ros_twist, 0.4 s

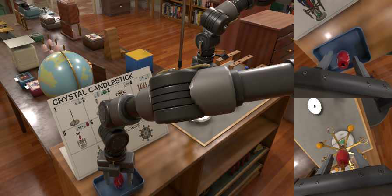R 545 10 171, 0 0 -100, -91 41 0, 62. L 547 516 35, 0 0 -100, -82 -58 0, 62. Camera 132 850 728, 54 -63 -56, -76 -65 -1

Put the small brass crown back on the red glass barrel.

right_twist: {linear: {x: 0.000, y: 0.001, z: 0.026}, angular: {x: 0.00, y: 0.00, z: 0.00}}
right_gripper: {position: 0.062}
left_twist: {linear: {x: 0.000, y: 0.000, z: 0.026}, angular: {x: 0.00, y: 0.00, z: 0.00}}
left_gripper: {position: 0.062}
